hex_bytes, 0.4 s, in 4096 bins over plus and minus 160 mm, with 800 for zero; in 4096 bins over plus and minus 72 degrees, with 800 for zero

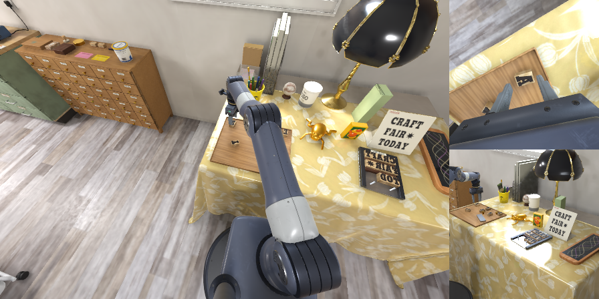R 47 692 670, 0 100 1, 43 0 90, 54. Base. Camera 751, 0 83 56, 100 0 0

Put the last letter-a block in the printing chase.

7EE809818800800800827800800800
